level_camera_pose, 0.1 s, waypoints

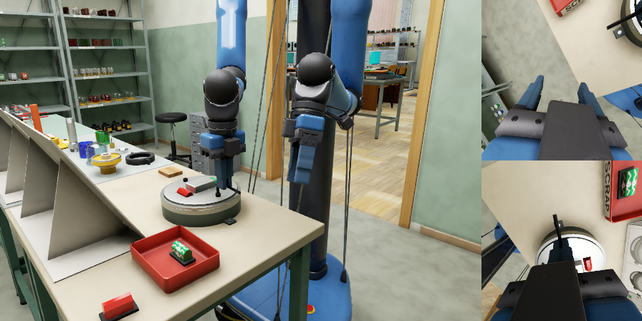R -45 297 737, -1 100 0, -80 -1 -60, 5. L 113 250 644, -19 92 -33, -5 33 94, 70. Base. Camera 399, -1 31 95, 100 2 0
R489574434499600500420499440005 L528563411481592467495533594070 B500500500

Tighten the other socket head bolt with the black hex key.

R487575433500600500407500463000 L528563411481592467496533594070
